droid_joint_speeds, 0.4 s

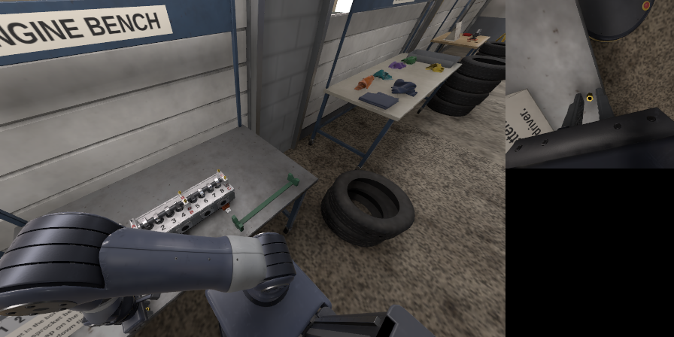R joints -61 54 97 0 29 154, 261 364 15, 0 0 -100, -100 4 0, 24. Torso joints 574. Base. Head -40 48. Camera 1 104 778, 51 -43 -74, -65 -76 0

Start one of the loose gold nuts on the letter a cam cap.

[0.00, 0.00, -0.01, 0.00, 0.01, 0.02, 1.00, 0.000, 0.000, 0.000, 0.000, 0.00, 0.00]
